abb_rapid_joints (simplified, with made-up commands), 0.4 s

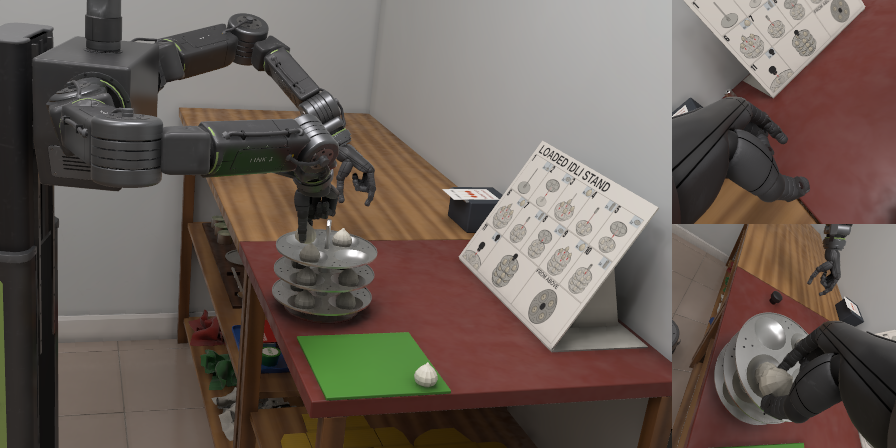R joints 109 69 -108 111 122 -60 -47, 449 -223 171, 0 -1 -100, 17 99 -1, 17, tips 13 17 104, 13 58 105, 6 37 56, -8 35 50, -18 34 45. L joints 109 54 -124 112 62 -38 73, 543 178 105, -2 -24 -97, -100 9 0, 27, tips 13 -12 104, 13 -66 105, 5 -36 63, -8 -34 56, -18 -33 50. Torso joints 716. Base. Camera 463 -1672 703, 2 94 -33, 100 1 9
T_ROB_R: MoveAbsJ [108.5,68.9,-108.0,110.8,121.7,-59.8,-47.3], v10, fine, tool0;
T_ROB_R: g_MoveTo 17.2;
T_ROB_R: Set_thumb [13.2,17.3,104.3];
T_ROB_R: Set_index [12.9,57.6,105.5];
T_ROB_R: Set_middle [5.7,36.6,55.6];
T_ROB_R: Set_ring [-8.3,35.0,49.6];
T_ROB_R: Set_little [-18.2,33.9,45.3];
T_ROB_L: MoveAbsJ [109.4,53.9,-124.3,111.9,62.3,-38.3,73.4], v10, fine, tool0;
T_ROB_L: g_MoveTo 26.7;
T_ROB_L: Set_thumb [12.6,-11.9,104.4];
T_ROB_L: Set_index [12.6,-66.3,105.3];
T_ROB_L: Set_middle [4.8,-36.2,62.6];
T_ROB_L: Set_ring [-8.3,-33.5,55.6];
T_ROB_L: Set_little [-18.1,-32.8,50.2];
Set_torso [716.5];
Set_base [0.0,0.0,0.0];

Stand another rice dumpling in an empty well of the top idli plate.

T_ROB_R: MoveAbsJ [103.6,53.4,-107.6,109.3,124.6,-55.7,-53.6], v300, fine, tool0;
T_ROB_R: g_MoveTo 2.1;
T_ROB_R: Set_thumb [13.8,23.5,103.4];
T_ROB_R: Set_index [13.6,51.8,104.4];
T_ROB_R: Set_middle [5.7,36.6,56.3];
T_ROB_R: Set_ring [-8.4,34.4,50.1];
T_ROB_R: Set_little [-17.9,33.9,45.3];
T_ROB_L: MoveAbsJ [109.4,53.9,-124.3,112.0,62.1,-38.3,73.5], v10, fine, tool0;
T_ROB_L: Set_thumb [12.7,-11.4,104.1];
T_ROB_L: Set_middle [4.8,-36.7,62.4];
T_ROB_L: Set_ring [-8.2,-33.7,55.0];
T_ROB_L: Set_little [-17.8,-32.5,50.5];
